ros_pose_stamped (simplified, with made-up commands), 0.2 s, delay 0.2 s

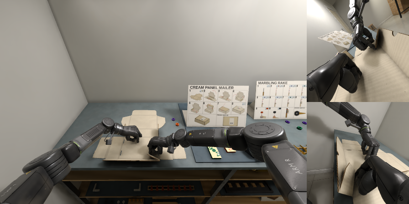R 463 14 19, -19 37 -91, 56 80 21, 0, tips 21 44 80, 17 49 125, 6 44 74, -10 40 66, -22 39 60. L 550 98 15, 4 -35 -94, -11 93 -35, 0, tips 21 -44 80, 18 -44 123, 6 -44 74, -10 -40 66, -22 -39 60. Base. Head 0 35. Camera 78 -1 651, 82 0 -57, 0 -100 0
right_pose: {position: {x: 0.4628, y: 0.0138, z: 0.0187}, orientation: {x: -0.273, y: -0.938, z: -0.154, w: 0.147}}
right_gripper: {position: 0.0000}
right_thumb: {thumb_x: 0.0210, thumb_y: 0.0440, thumb_z: 0.0804}
right_index: {index_x: 0.0170, index_y: 0.0489, index_z: 0.1249}
right_middle: {middle_x: 0.0062, middle_y: 0.0440, middle_z: 0.0744}
right_ring: {ring_x: -0.0098, ring_y: 0.0401, ring_z: 0.0663}
right_little: {little_x: -0.0224, little_y: 0.0388, little_z: 0.0601}
left_pose: {position: {x: 0.5504, y: 0.0984, z: 0.0148}, orientation: {x: -0.059, y: 0.982, z: -0.177, w: 0.011}}
left_gripper: {position: 0.0000}
left_thumb: {thumb_x: 0.0209, thumb_y: -0.0441, thumb_z: 0.0802}
left_index: {index_x: 0.0180, index_y: -0.0442, index_z: 0.1230}
left_middle: {middle_x: 0.0059, middle_y: -0.0439, middle_z: 0.0745}
left_ring: {ring_x: -0.0102, ring_y: -0.0399, ring_z: 0.0662}
left_little: {little_x: -0.0224, little_y: -0.0388, little_z: 0.0601}
base: {forward: 0.0000, left: 0.0000, turn_left: 0.000}
head: {pan: 0.001, tilt: 0.609}

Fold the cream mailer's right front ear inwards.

right_pose: {position: {x: 0.4631, y: 0.0156, z: 0.0187}, orientation: {x: -0.273, y: -0.938, z: -0.154, w: 0.148}}
right_thumb: {thumb_x: 0.0214, thumb_y: 0.0438, thumb_z: 0.0804}
right_index: {index_x: 0.0170, index_y: 0.0469, index_z: 0.1239}
right_middle: {middle_x: 0.0063, middle_y: 0.0433, middle_z: 0.0749}
right_ring: {ring_x: -0.0098, ring_y: 0.0401, ring_z: 0.0662}
right_little: {little_x: -0.0224, little_y: 0.0388, little_z: 0.0600}
left_pose: {position: {x: 0.5480, y: 0.1042, z: 0.0007}, orientation: {x: -0.059, y: 0.984, z: -0.166, w: 0.011}}
left_thumb: {thumb_x: 0.0209, thumb_y: -0.0442, thumb_z: 0.0800}
left_index: {index_x: 0.0200, index_y: -0.0341, index_z: 0.1182}
left_middle: {middle_x: 0.0059, middle_y: -0.0439, middle_z: 0.0744}
left_ring: {ring_x: -0.0102, ring_y: -0.0397, ring_z: 0.0661}
left_little: {little_x: -0.0224, little_y: -0.0388, little_z: 0.0600}
base: {forward: 0.0000, left: 0.0002, turn_left: 0.000}
